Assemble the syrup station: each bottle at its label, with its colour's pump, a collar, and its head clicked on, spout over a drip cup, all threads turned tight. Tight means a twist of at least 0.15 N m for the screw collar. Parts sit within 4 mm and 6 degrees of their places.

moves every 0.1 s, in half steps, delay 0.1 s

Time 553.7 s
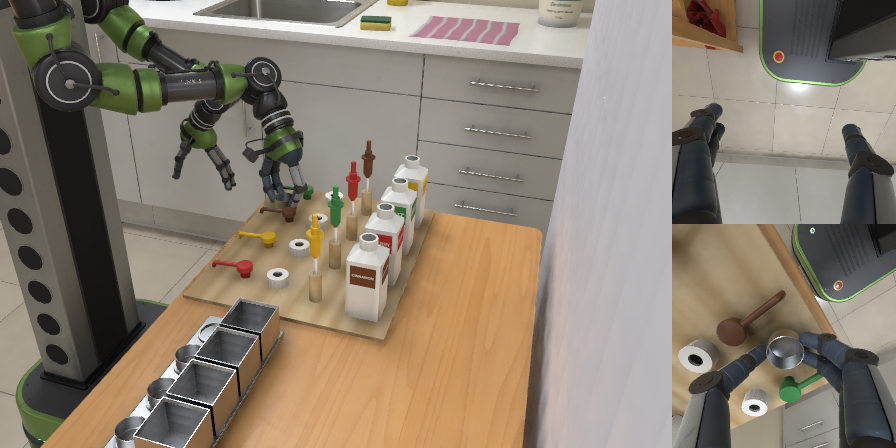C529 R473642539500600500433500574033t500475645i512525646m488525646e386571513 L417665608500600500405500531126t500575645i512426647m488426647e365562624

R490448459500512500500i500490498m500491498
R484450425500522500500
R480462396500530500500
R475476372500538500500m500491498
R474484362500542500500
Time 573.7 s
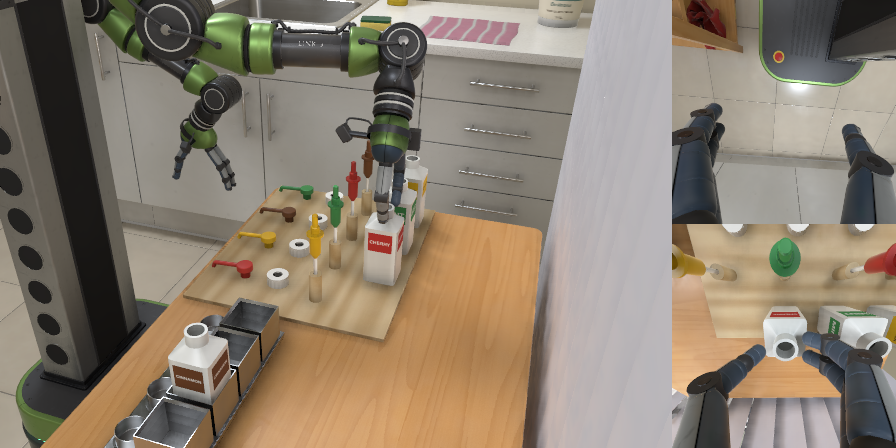C529 R519613479500600500523500597040t500471646i512528646m488528646e437546502 L417665608500600500405500531126t500575645i512426647m488426647e365562624

hold
hold
R498500499t500509500i500492500m500492500
Rt500512500i500489500m500488500
R498502499t500508500i500489500
Rt500504499i500498500m500497500
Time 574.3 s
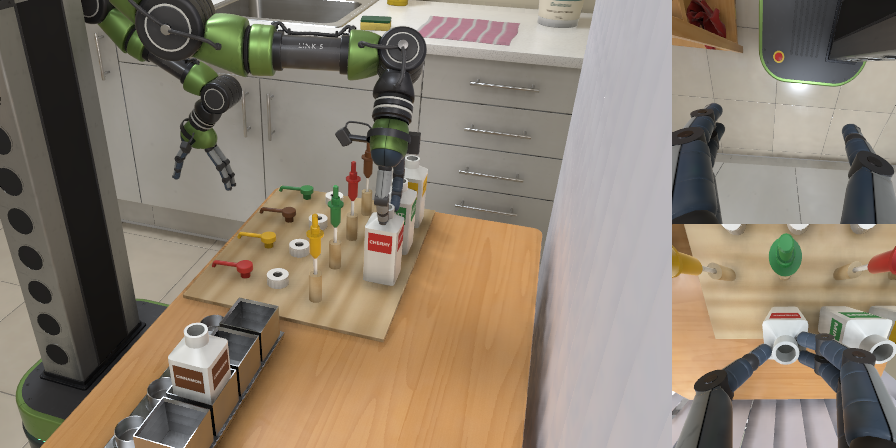C529 R519614479500600500523500597028t500478646i512523646m488522647e437546502 L417665608500600500405500531126t500575645i512426647m488426647e365562624

Rt500507497i500497499m500496498
Rt500511495i500494497m500494497
hold
R498496501t500510497i500491498m500493498
R497488497i500491498
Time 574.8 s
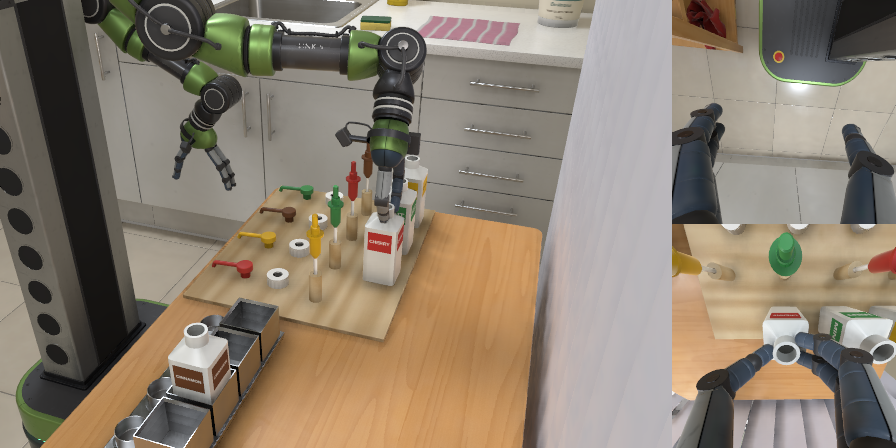C529 R519614479500600500523500597020t500482644i512520646m488519646e437546502 L417665608500600500405500531126t500575645i512426647m488426647e365562624

R493476492m500492498
R488470472t500508497
R480470447
R472470419
R464468394502500499500
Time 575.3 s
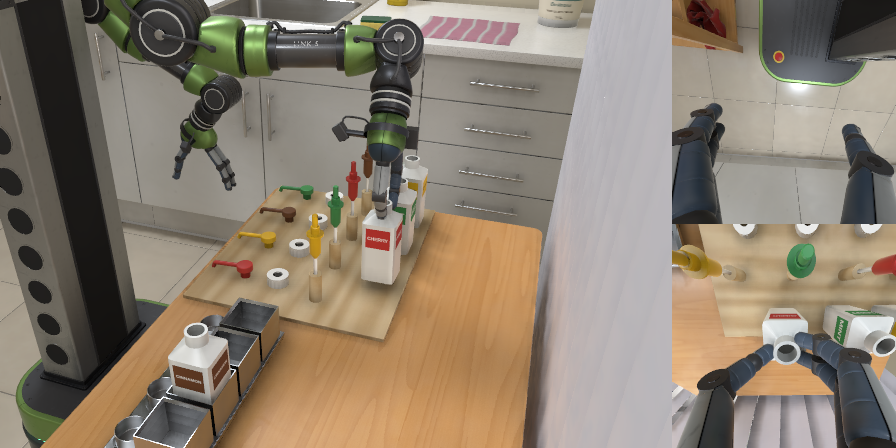C529 R517610474500600500523500597020t500482644i512520646m488519646e435548500 L417665608500600500405500531126t500575645i512426647m488426647e365562624

R456468379
R449468377
R435466386502498499500
R418466399
R399464419
